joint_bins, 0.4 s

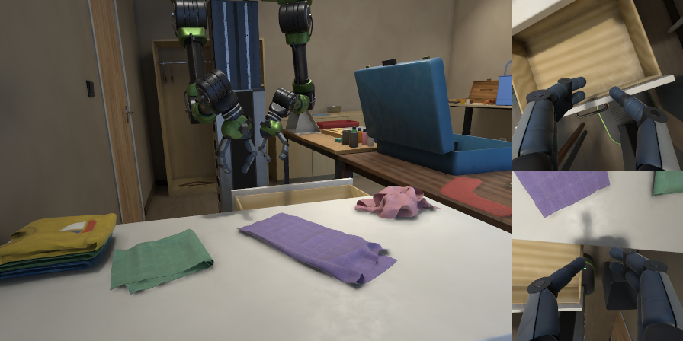R joints 2 14 95 35 -107 92, 555 -192 935, 8 -11 -99, 9 -99 11, 34, tips 0 -26 145, 12 25 147, -12 25 147. L joints -39 -29 128 27 -75 85, 298 28 900, 45 -6 -89, -51 -84 -20, 34, tips 0 26 145, 12 -25 146, -12 -25 147. Torso joints 702. Base. Camera 1448 -411 1149, -93 29 -24, 31 95 -4

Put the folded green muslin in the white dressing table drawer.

129 137 113 127 129 120 68 128 128 128 128 128 128 128 128 128 136 158 111 146 132 168 68 128 128 128 128 128 128 128 128 128 128 128 128 128
